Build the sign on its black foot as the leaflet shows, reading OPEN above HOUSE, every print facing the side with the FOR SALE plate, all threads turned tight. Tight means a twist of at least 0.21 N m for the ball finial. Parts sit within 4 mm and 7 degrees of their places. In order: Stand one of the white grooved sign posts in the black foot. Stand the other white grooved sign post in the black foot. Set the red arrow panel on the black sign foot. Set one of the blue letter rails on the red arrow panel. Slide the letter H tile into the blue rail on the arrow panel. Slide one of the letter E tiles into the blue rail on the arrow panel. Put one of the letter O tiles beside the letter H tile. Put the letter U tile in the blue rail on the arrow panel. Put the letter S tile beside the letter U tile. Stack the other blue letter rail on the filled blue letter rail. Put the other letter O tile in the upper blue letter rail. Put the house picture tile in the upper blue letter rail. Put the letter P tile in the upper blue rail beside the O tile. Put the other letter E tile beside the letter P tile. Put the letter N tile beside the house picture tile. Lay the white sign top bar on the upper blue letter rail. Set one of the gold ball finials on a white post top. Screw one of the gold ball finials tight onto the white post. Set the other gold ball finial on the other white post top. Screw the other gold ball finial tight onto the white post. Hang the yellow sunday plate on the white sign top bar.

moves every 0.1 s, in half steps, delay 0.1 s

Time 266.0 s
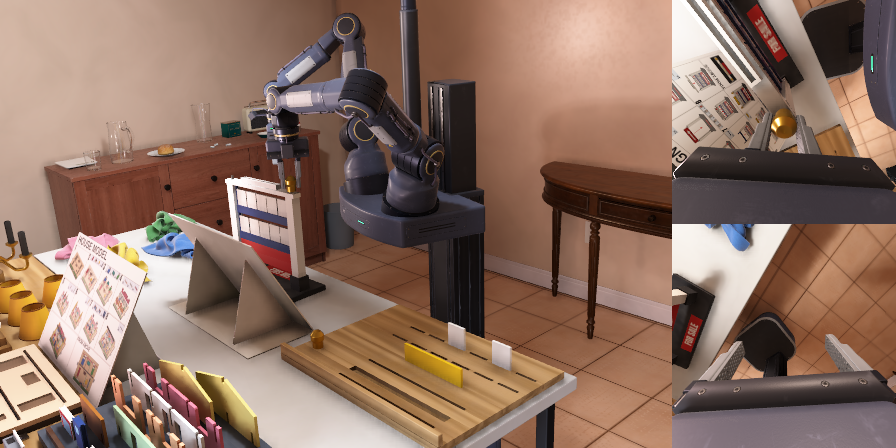C517 R451611813500600500520500598110e516509811 L466605688500600500598500482030e514543626

L503502501500610500500e476548482
L503502501500610500500
L503502501500612500500
L503502501500610500500e478548490
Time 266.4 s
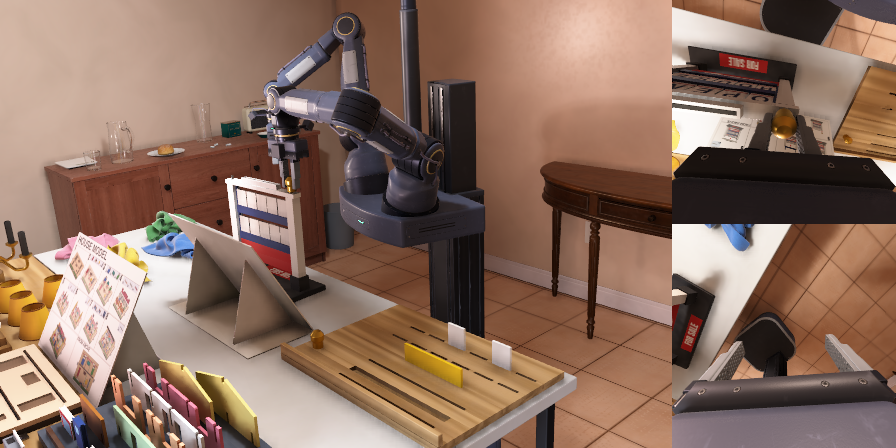C517 R451611813500600500520500598110e516508811 L466605688500600500554500416030e510552623

L503502501500600500500
L502502499500588500500e495512498
L502502499500564500500
L503502501500538500512
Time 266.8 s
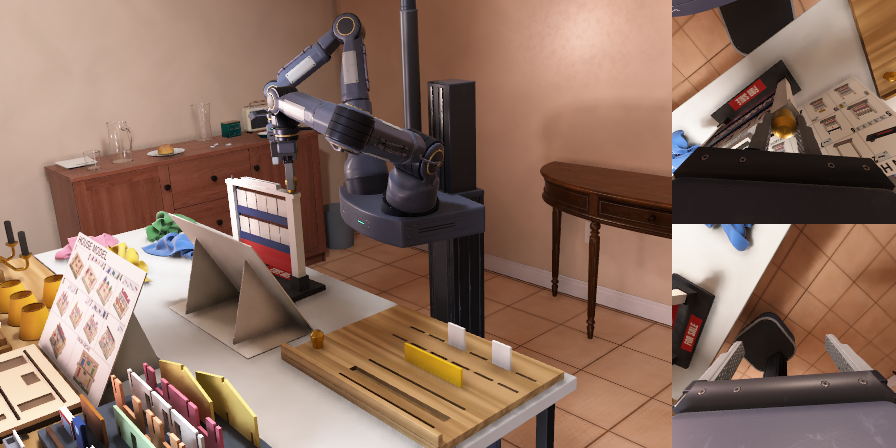C517 R451611813500600500520500598110e516508811 L466605688500600500487500401030e508556622

hold
L503502501500496500500
L503502501500468500500
L503500501500440500500
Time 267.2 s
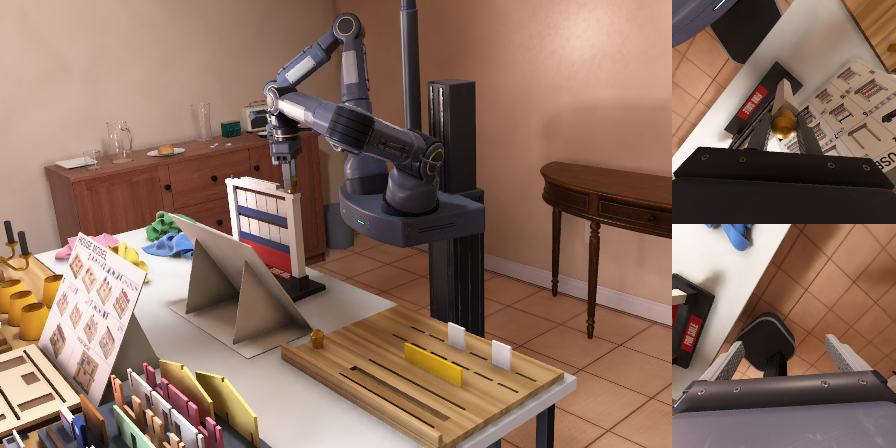C517 R451611813500600500520500598110e516508811 L466606688500600500481500402042e508556622

L503498501500414500500
L502498499500396500500
L502498499500394500500
L503498501501390502500
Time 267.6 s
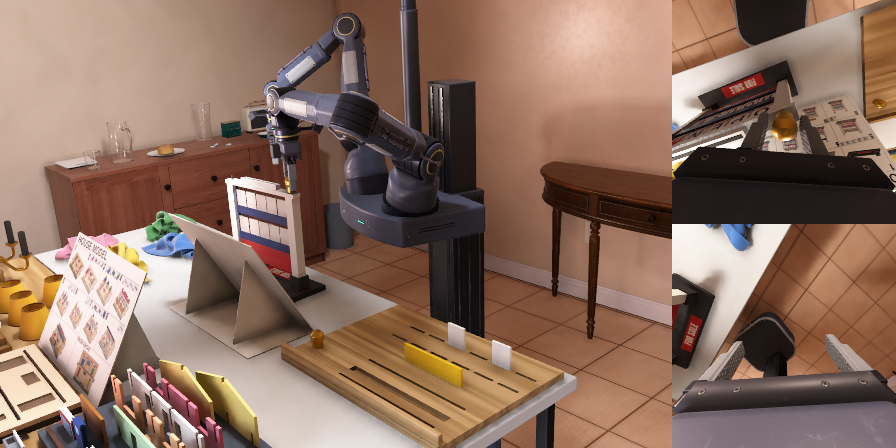C517 R451611813500600500520500598110e516508811 L466606688500600499546499411042e512547625

L503498501501390502500e520462514
L502498499500392500500
L502500499500392500500
L503500501501392502500
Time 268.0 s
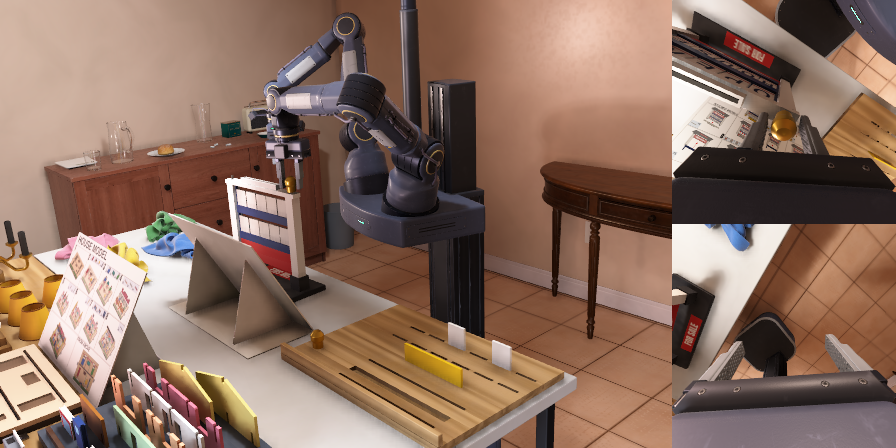C517 R451611813500600500520500598110e516508811 L466606688500600499596499473042e516538629

L503498501501392502500
L503498501500390500500
L502498499500390500500e516470523
L502498499501390502500
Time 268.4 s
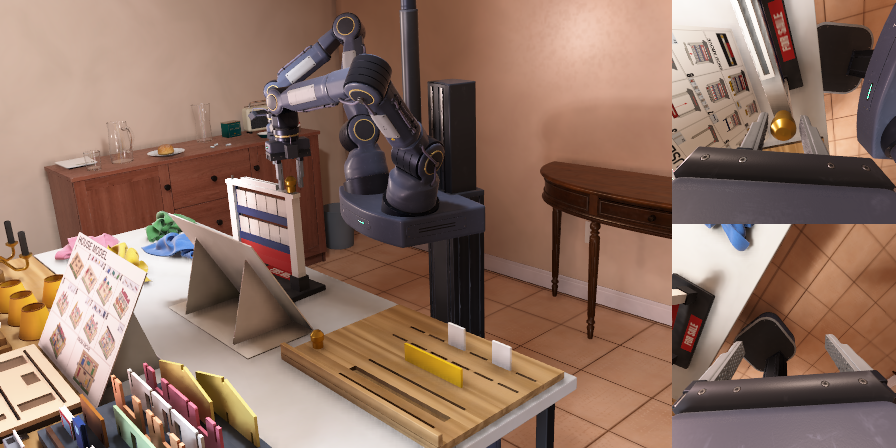C517 R451611813500600500520500598110e516508811 L466606688501600500585500552042e520530634

L503498501501392502500
L503498501500390500500
L502500499500392500500
L502500499500390500500
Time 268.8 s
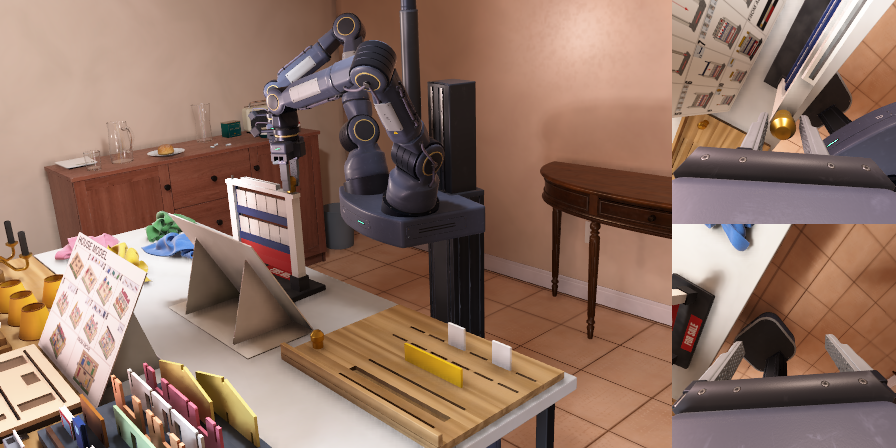C517 R451611813500600500520500598110e516509811 L466606688500600500520500598042e524523640

L503498501500390500500
L503498501500390500500e509482520
L502498499498390501500
L502500499498392501500
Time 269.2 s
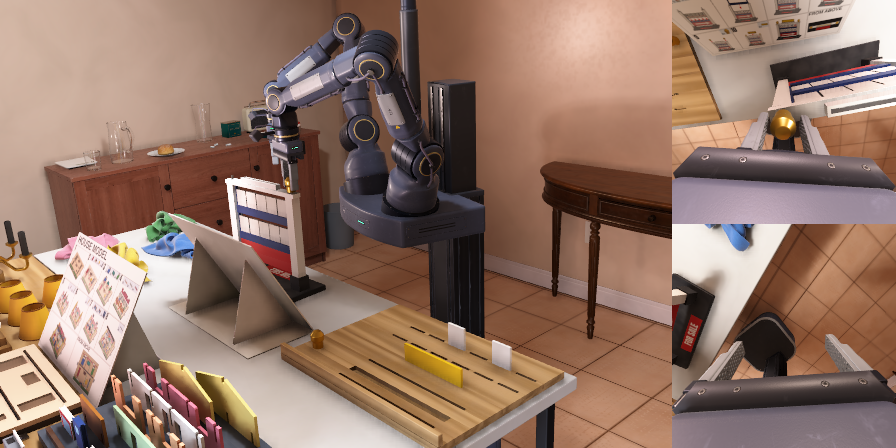C517 R451611813500600500520500598110e516508811 L466606688500600500442500581042e526519645

L503498501500392500500
L504498500501390502500
L504498500501388502500
L504500500500392500500
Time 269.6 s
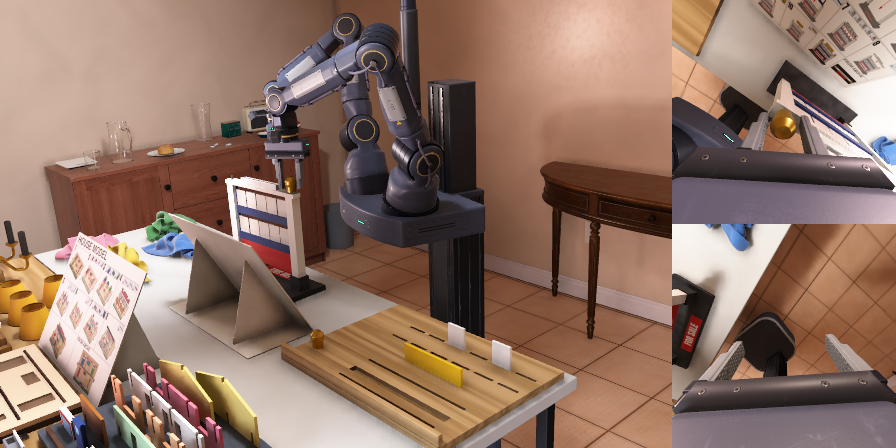C517 R451611813500600500520500598110e516508811 L466606688500600500401500513042e528516650

L502498499500400500500
L500498500500414500488
L503498501500438500500
L503500501500464500500
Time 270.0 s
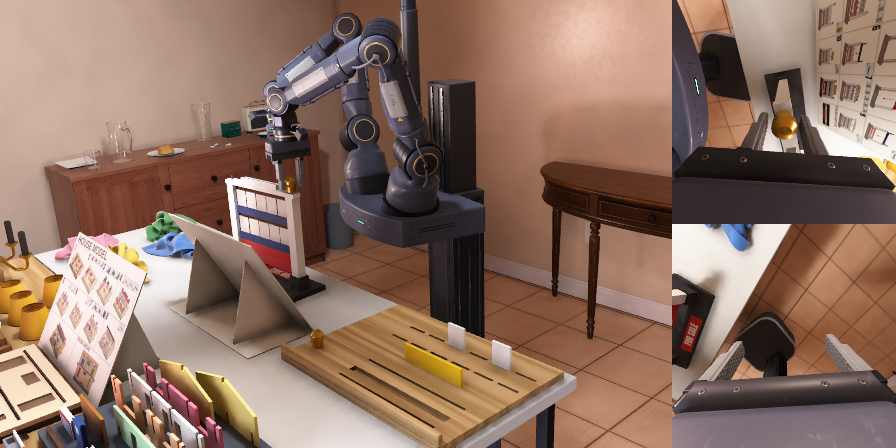C517 R451611813500600500520500598110e516508811 L466606688500600500416500445042e528514653

L503500498500484500500
hold
L503498501
hold
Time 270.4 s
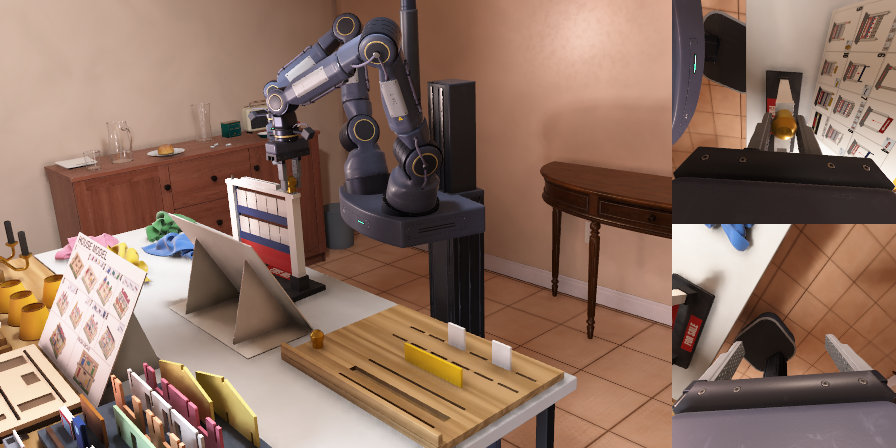C517 R451611813500600500520500598110e516508811 L466606688500600500423500436031e528514654

hold
hold
L502498499500532500500e498506488
L502498499500564500500
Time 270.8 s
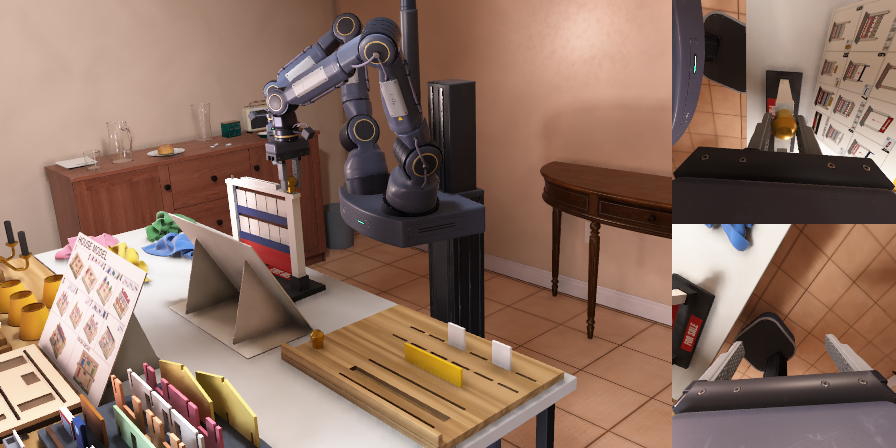C517 R451611813500600500520500598110e516509811 L466606688500600500418500443031e528514653

L502498499500588500500
L504498500500600500500
L504498500500608500500
L503498501500608500500
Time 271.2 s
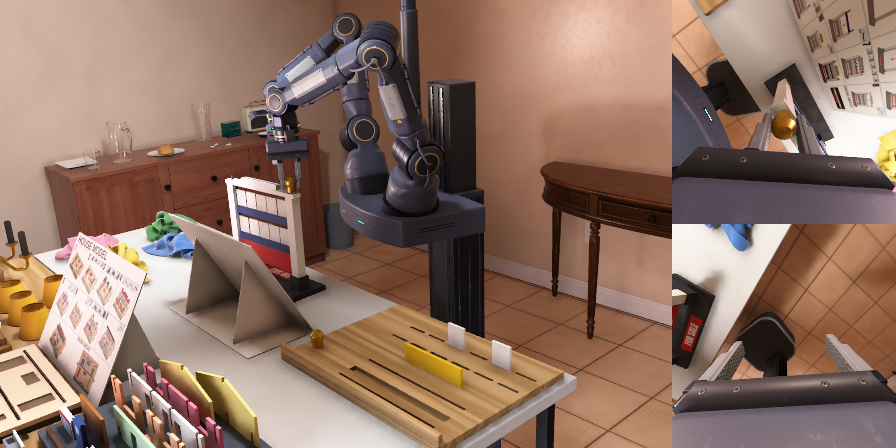C517 R451611813500600500520500598110e516509811 L467606688500600500401500512031e527516649

L502498499500608500500
L502498499500608500500
L503498501500608500500e491520473
L503498501500610500500
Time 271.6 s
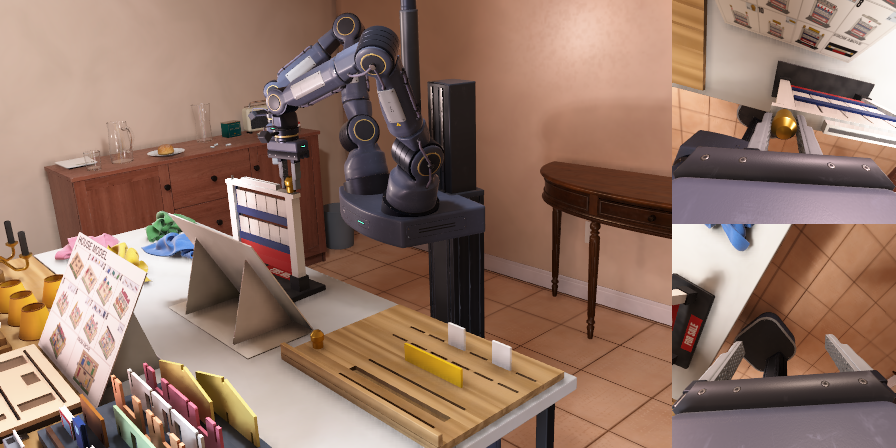C517 R451611813500600500520500598110e516509811 L466606688500600500440500580031e525520645

L502500499500608500500
L502500499500608500500
L503500501500608500500
L503500501500608500500
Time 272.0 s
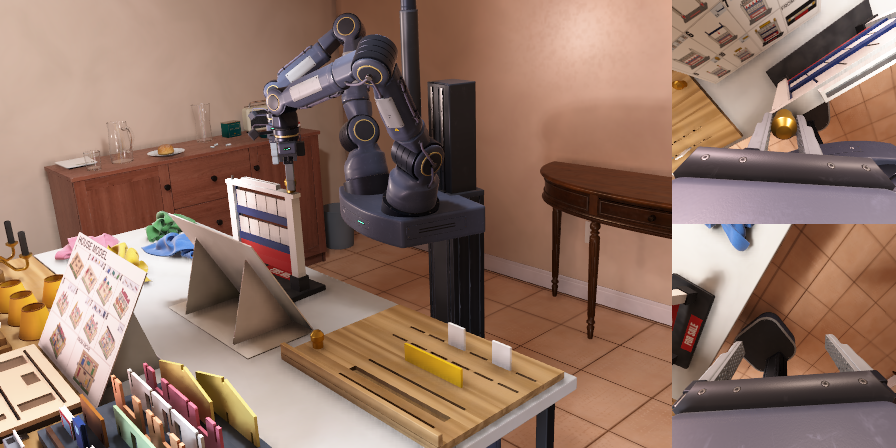C517 R451611813500600500520500598110e516509811 L466606688500600499517501599031e523524639

L503500501500606500500e485530469
L502500499500608500500
L502500499500608500500
L503500501500606500500
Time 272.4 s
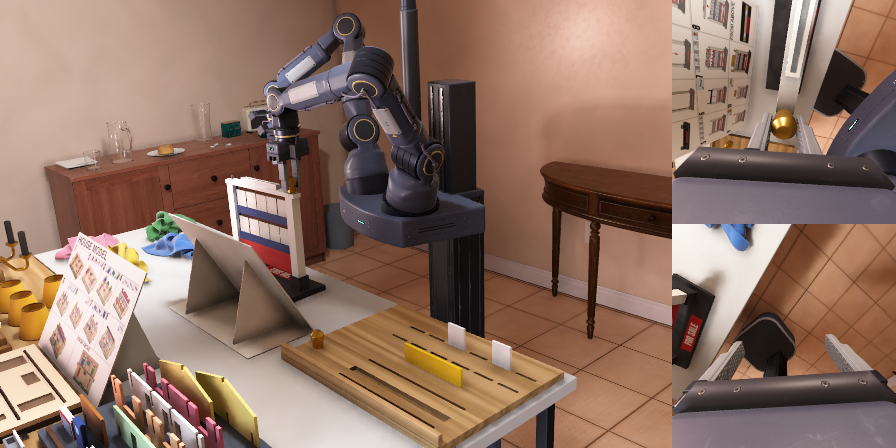C517 R451611813500600500520500598110e516508811 L466606688500600499583501557031e520530633

L503500501500608500500
L503500501499608498500e478542473
L502500499499608498500
L502500499500606500500
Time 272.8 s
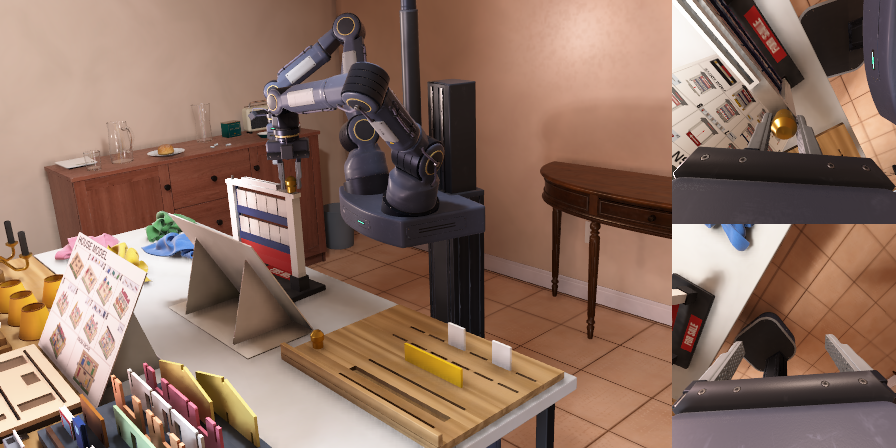C517 R451611813500600500520500598110e516509811 L466606688500600500598500479031e516539628

L503500501500606500500
L503500501500608500500
L503500501500608500500e477546483
L503500501499606498500
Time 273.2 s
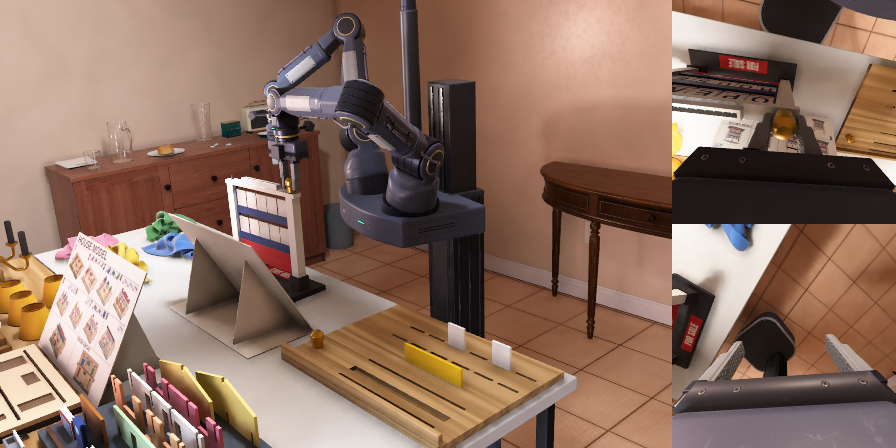C517 R451611813500600500520500598110e516509811 L466606688500600500552500415031e512547624

L503500501499598498500
L503500501500586500500
L503500501500562500500e487528494
L503500501500536500511
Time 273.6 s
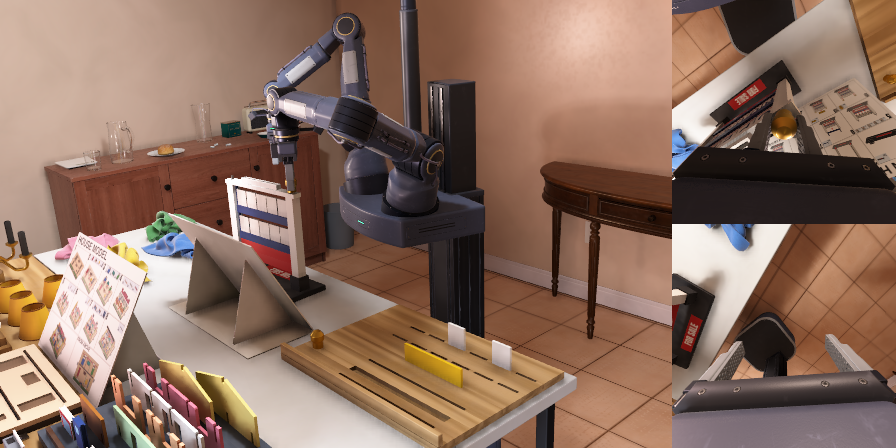C517 R451611813500600500520500598110e516509811 L466606688500600500493500400031e508554622

L502500499500514500500
L502500499500496500500
L503500501500468500500
L503498501500440500500
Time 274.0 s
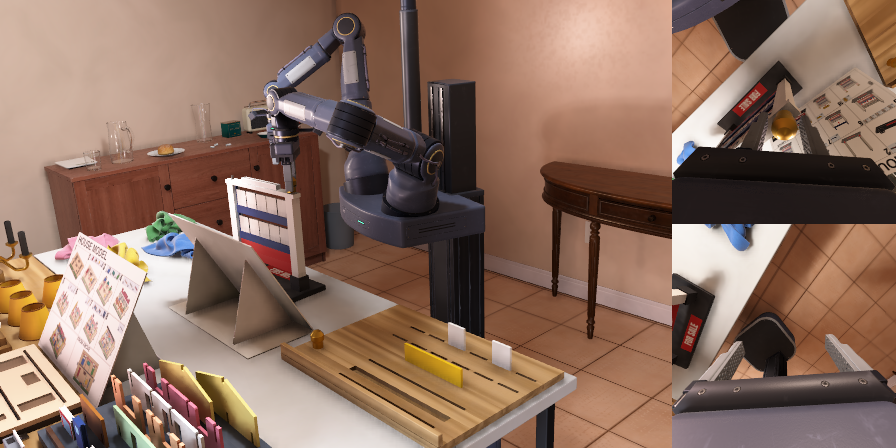C517 R451611813500600500520500598110e516509811 L466606688500600500496500400042e509554622

L503498501500416500500
L502498499500400500500e517466509
L502498499500394500500
L503498501501394502500
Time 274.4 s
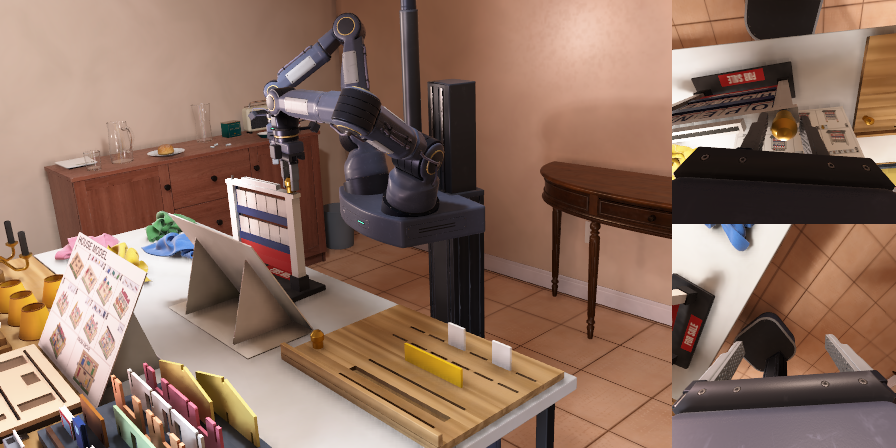C517 R451611813500600500520500598110e516509811 L466606688501600500562499421042e512546625

L503498501501390502500
L503500501500390500500e519462517
L502500499500394500500
L502498499500394500500
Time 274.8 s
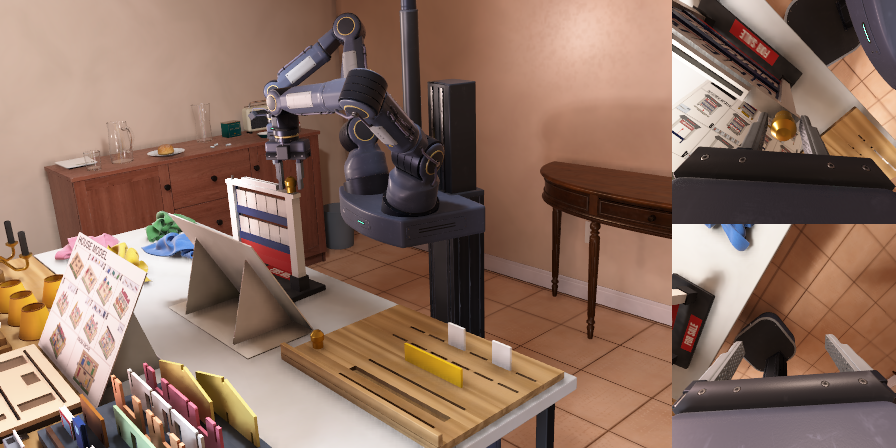C517 R451611813500600500520500598110e516509811 L466606688500600500600500492042e517537629

L503498501500392500500
L503498501501390502500
L502498499499392503500e516470523
L502498499500392500500
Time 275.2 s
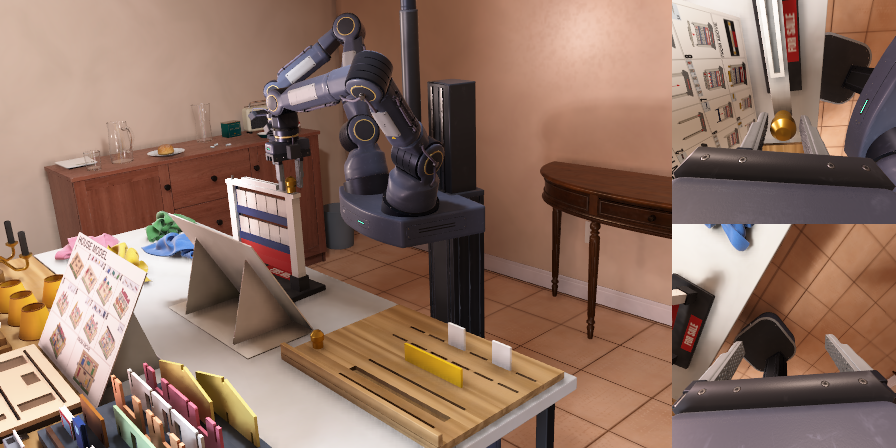C517 R451611813500600500520500598110e516509811 L466606688500600500574500567042e521529634

L503498501500392500500
L503498501500392500500
L503498501500390500500
L502498499501392502500
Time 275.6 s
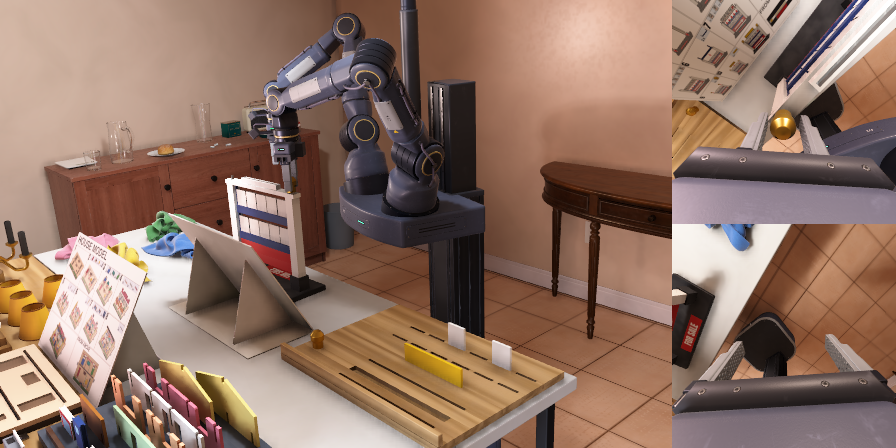C517 R451611813500600500520500598110e516509811 L466606688501600500503500600042e524523640

L502500499498390501500
L503500501500390500500
L503498501500394500500e507486517
L503498498500392500500
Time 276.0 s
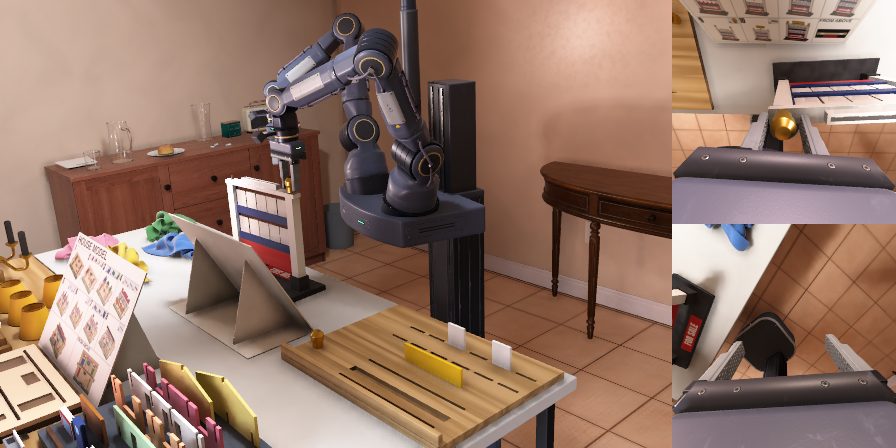C517 R451611813500600500520500598110e516508811 L466606688500600500429500570042e526519645

L502498499500392500500
L503498501498392501500
L503498501500394500500
L503500501500394500500
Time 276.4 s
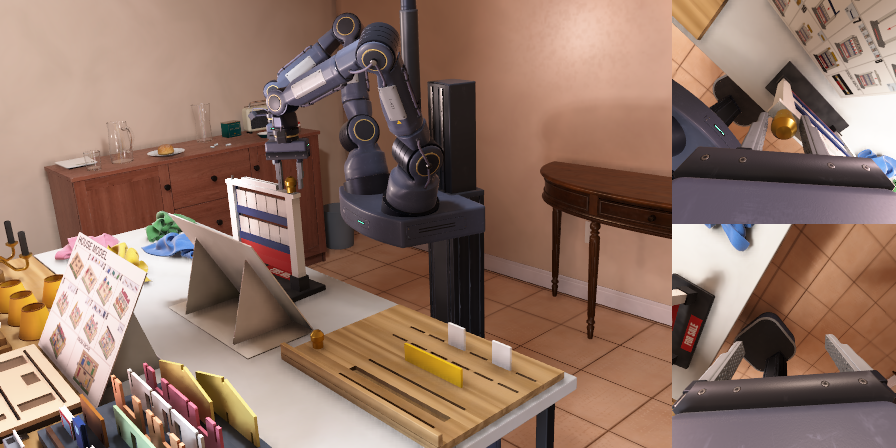C517 R451611813500600500520500598110e516508811 L466606688500600500400500497042e527516650

L502498499500400500500
L502498499500414500487
L503498501500438500500
L503500501500464500500
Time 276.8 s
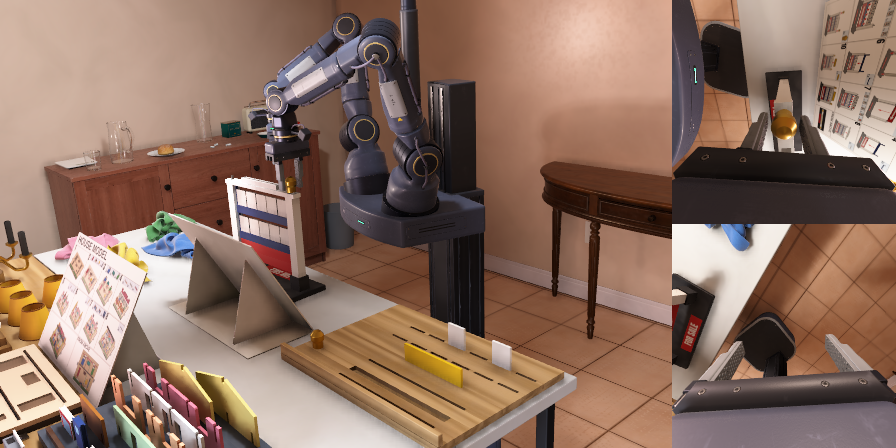C517 R451611813500600500520500598110e516508811 L466606688501600500421500438032e528514653

L503500498500484500500
hold
hold
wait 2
L503500501500532500500
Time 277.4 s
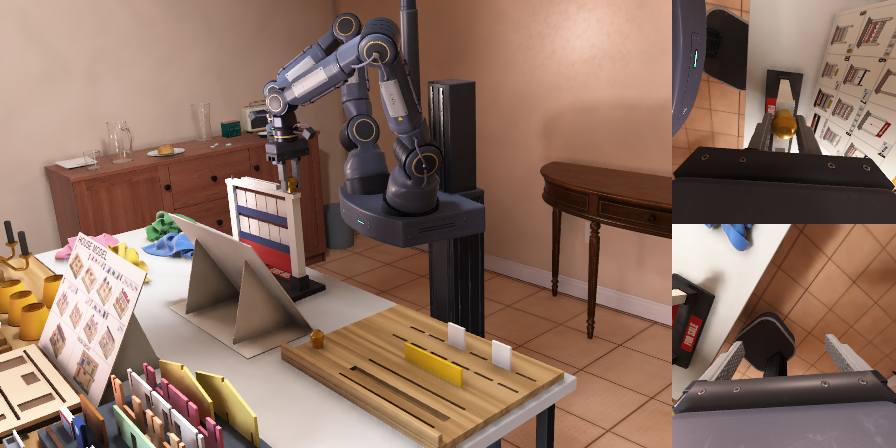C517 R451611813500600500520500598110e516508811 L466606688501600500426500433031e528514654

L503500501500566500500
L502500499501588502500e495512480
L502500499501600502500
L503500498500608500500
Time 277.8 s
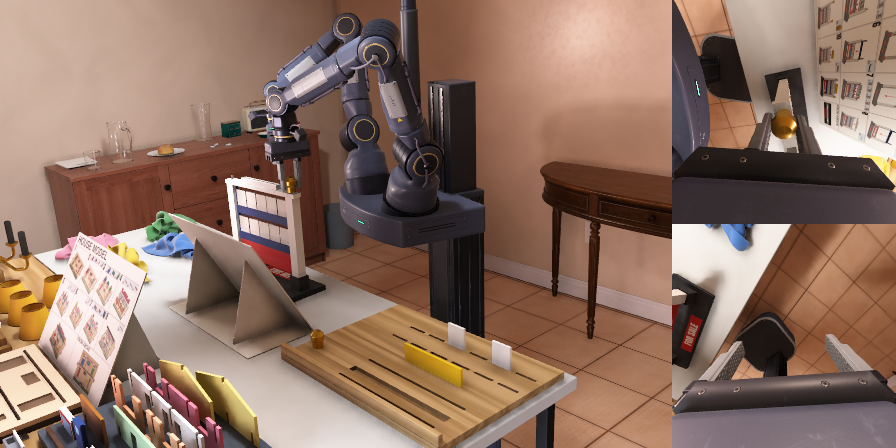C517 R451611813500600500520500598110e516509811 L466606688500600500403500477031e527516650

L503500501498612501500
L503500501500608500500
L502500499500606500500
L502500499500610500500
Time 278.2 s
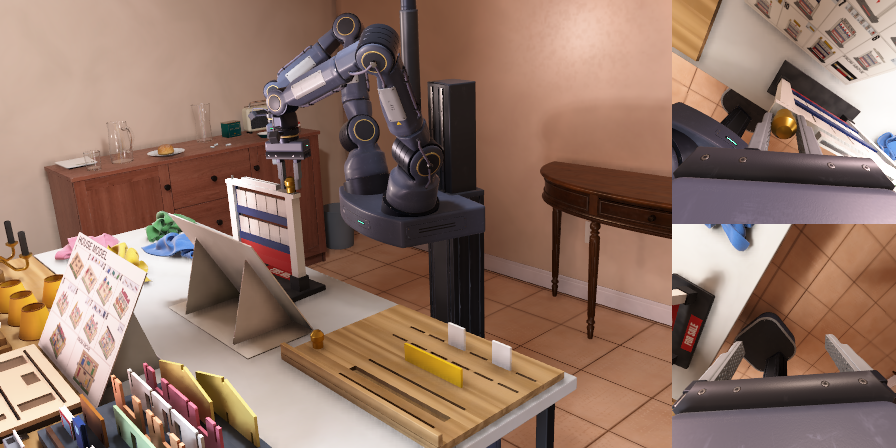C517 R451611813500600500520500598110e516509811 L466606688500600500417500556031e526518646

L503500501500606500500e490520474
L503500501500608500500
L502500499500608500500
L503500501500608500500
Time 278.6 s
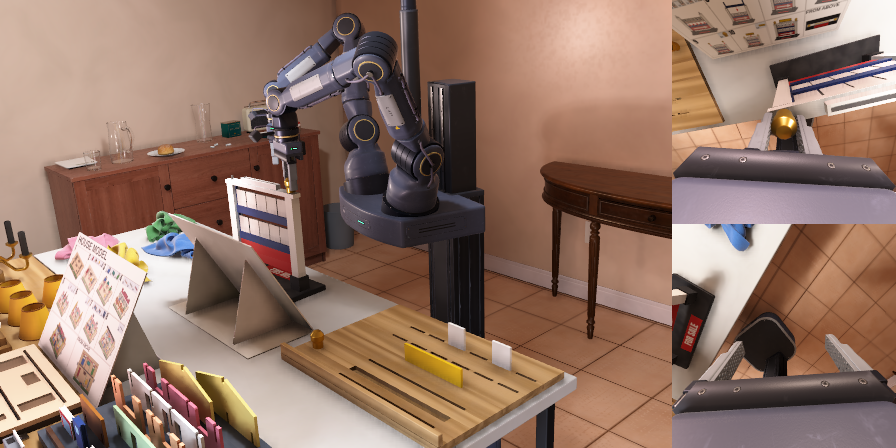C517 R451611813500600500520500598110e516509811 L466606688500600500483500599031e524523641

L503500501500610500500
L503500501500610500500e485530469
L502500499500608500500
L502500499500606500500
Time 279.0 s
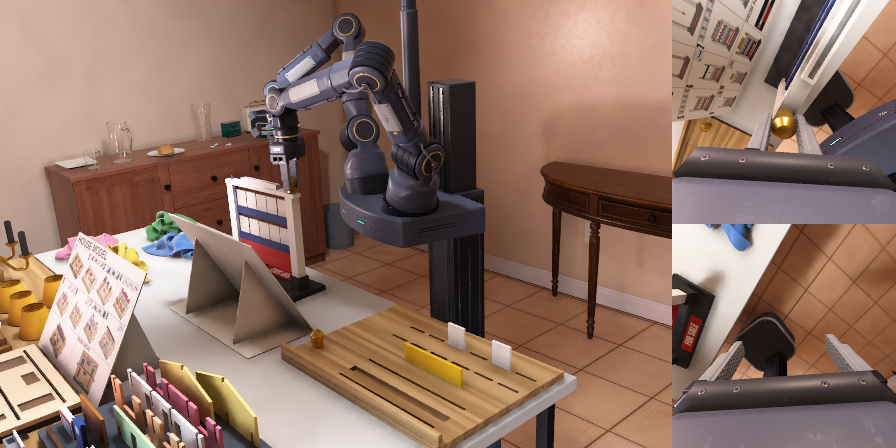C517 R451611813500600500520500598110e516508811 L466606688500600499560500580031e521529635

L503500501500608500500
L503500501502608499500
L503500501500608500500e480542472
L503500501500608500500
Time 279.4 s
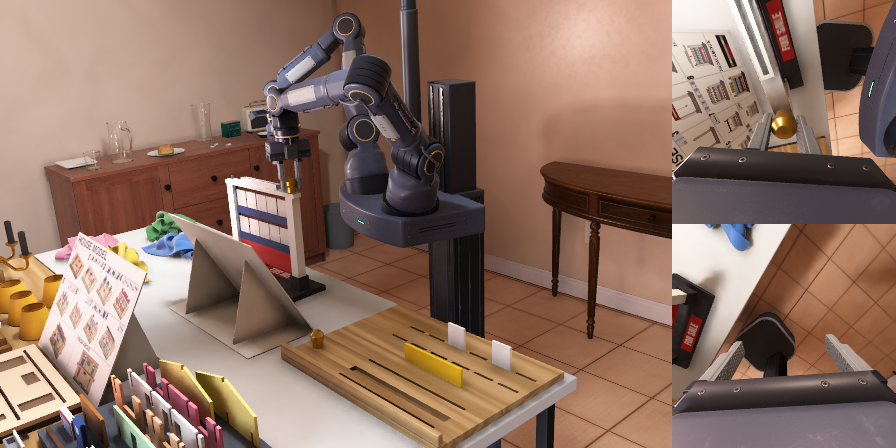C517 R451611813500600500520500598110e516508811 L466606688500600500599500512031e517536629

L503500501500610500500
L502500499500606500500
L503500501500608500500
L503500501500608500500e477548483
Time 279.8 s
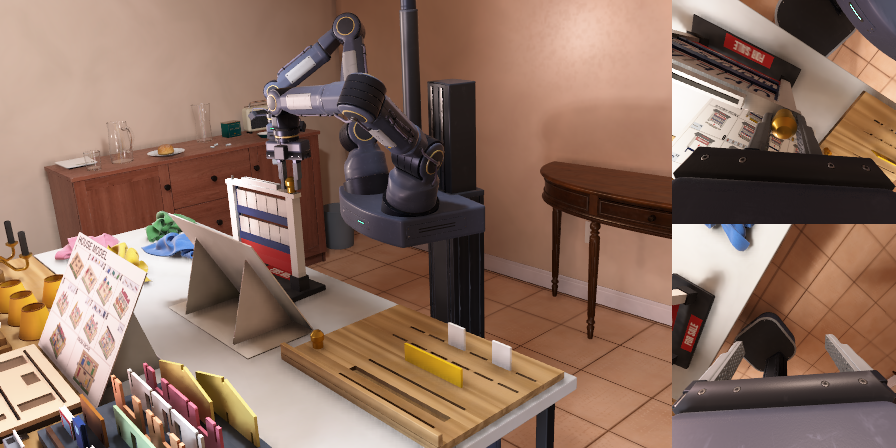C517 R451611813500600500520500598110e516508811 L466606688500600500576500435031e513545625

L503500501500608500500
L502500499500602500500
L502500499500586500500
L503500501500562500500
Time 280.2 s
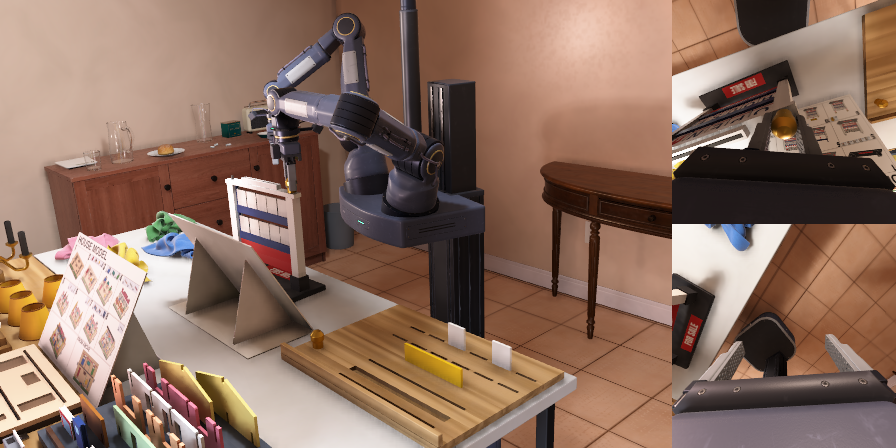C517 R451611813500600500520500598110e516509811 L466606688500600500510500400031e509553622

L503500501500536500511
L503500501500514500500
L503500501500498500500
L503500501500468500500e501494502
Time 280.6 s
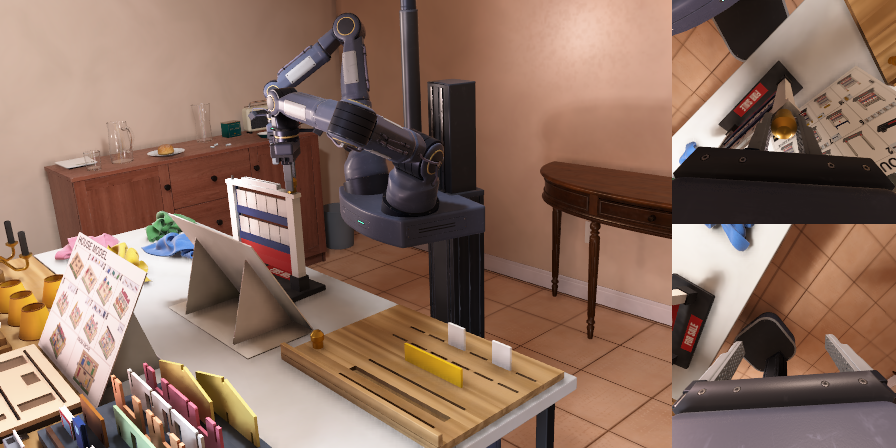C517 R451611813500600500520500598110e516509811 L466606688500600500487500401036e509555622

L502500499500440500500
L502500499500416500500
L503498501500400500500
L503498501500392500500e520460514
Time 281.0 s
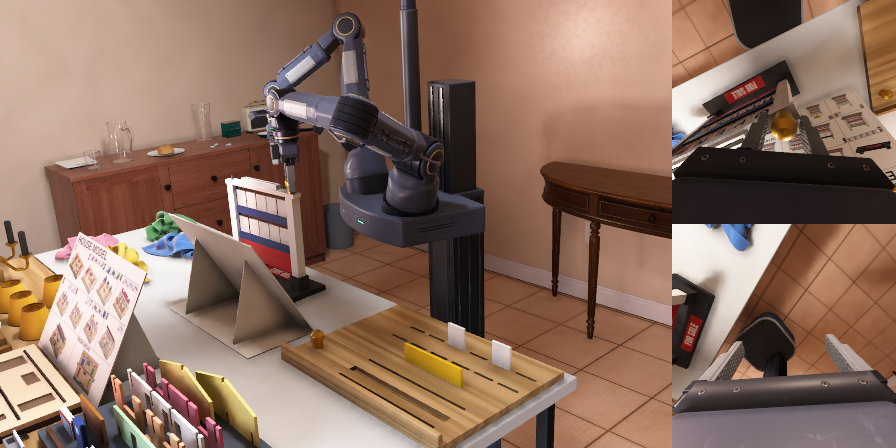C517 R451611813500600500520500598110e516508811 L466606688500600500536500407042e511548624

L503498501500392500500
L502498499500390500500
L502498499500390500500e519460517
L503498501501392502500
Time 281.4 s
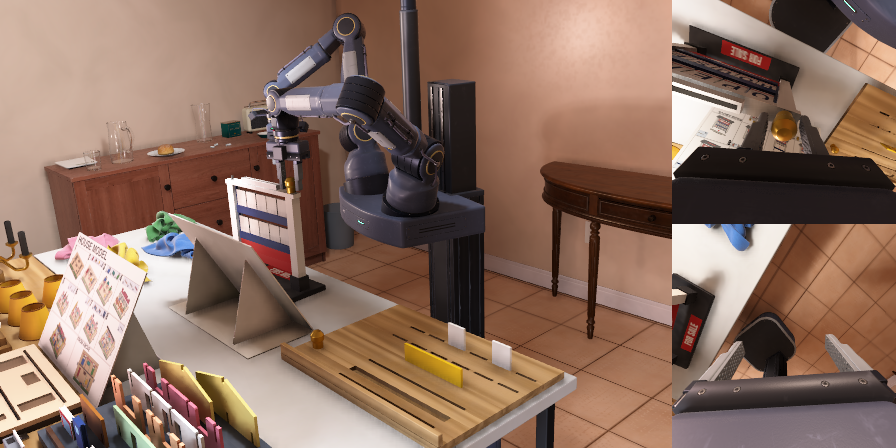C517 R451611813500600500520500598110e516509811 L466606688500600500592499461042e515539628

L503498501501392502500
L502498499500394500500
L502498499500392500500e514468524
L502500499500392500500
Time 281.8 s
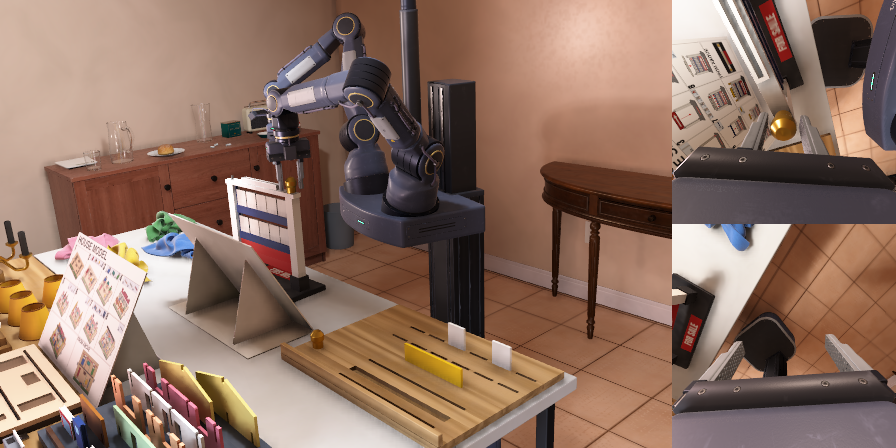C517 R451611813500600500520500598110e516508811 L466606688500600500591500541042e520531633

L503500501500392500500
L503498501500392500500
L503498501498392501500
L502498499498392501500
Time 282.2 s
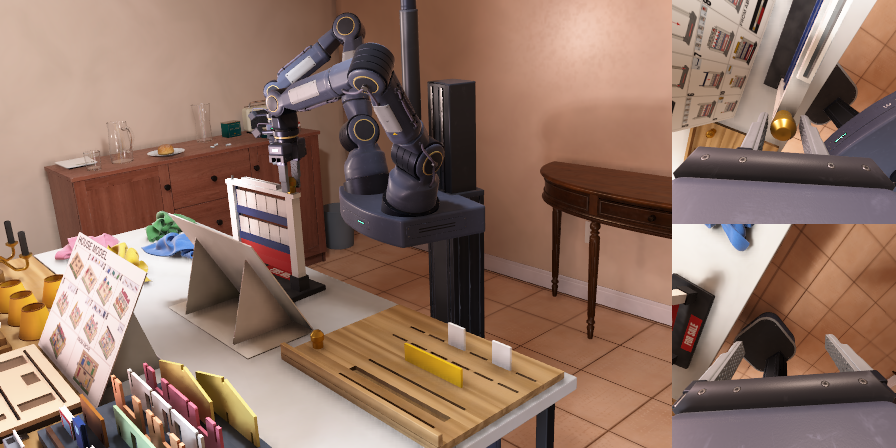C517 R451611813500600500520500598110e516508811 L466606688501600500532500595042e523524639

L502498499501392502500e512482521
L503498501501390502500
L503498501500392500500
L503498501500392500500
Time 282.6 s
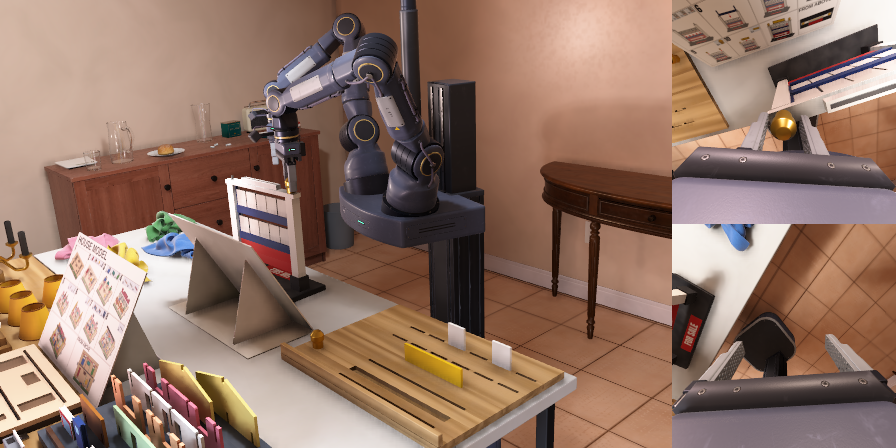C517 R451611813500600500520500598110e516509811 L466606688500600500454500589042e525520644

L502500499500392500500
L502500499500392500500
L502498499500392500500
L504498500500390500500
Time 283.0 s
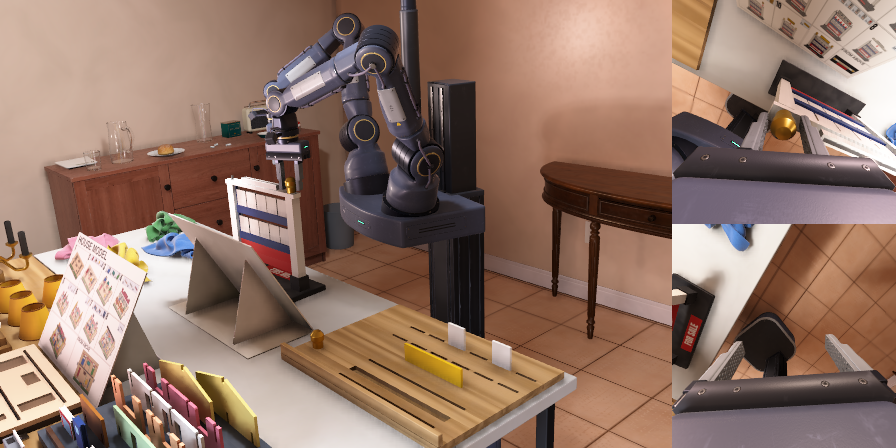C517 R451611813500600500520500598110e516509811 L466606688500600500404500527042e527516649

L504498500498394501500
L503498501498400501500
L503498501500412500488
L502500499500438500500
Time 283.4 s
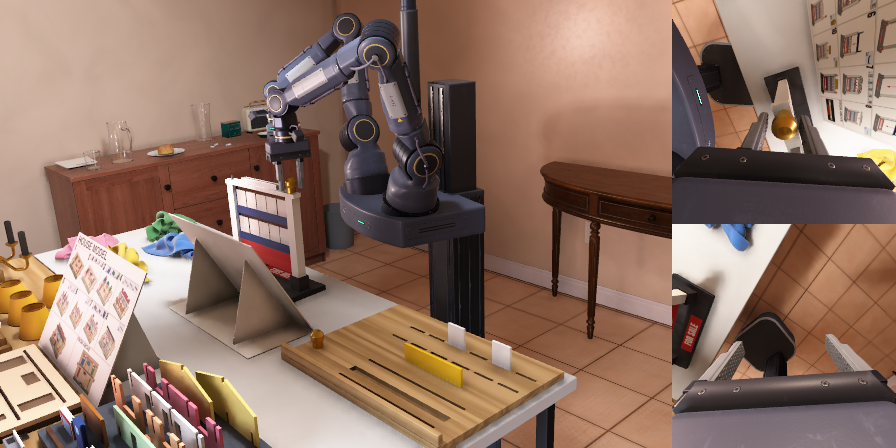C517 R451611813500600500520500598110e516509811 L466606688500600499412500453042e528514653

L502500499500462500500
L503498501501482502500
hold
L503498498500500500500
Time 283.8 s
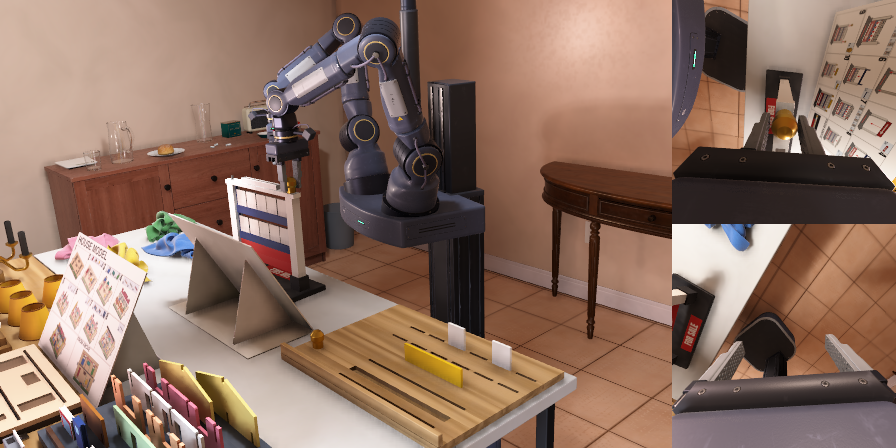C517 R451611813500600500520500598110e516509811 L466606688500600500426500432031e529513654

hold
hold
hold
L503498501500532500500e496506489
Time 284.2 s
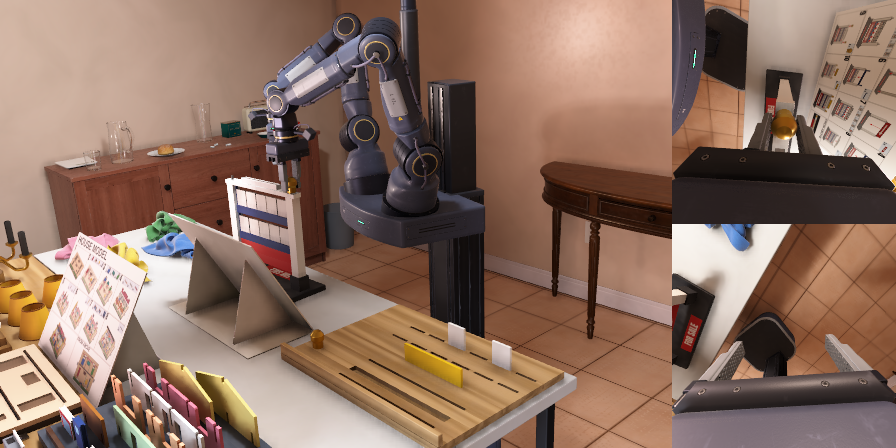C517 R451611813500600500520500598110e516509811 L466606688500600500426500432031e528514654

L503500501500566500500
L502500499500590500500
L503500501500602500500
L503500501500606500500
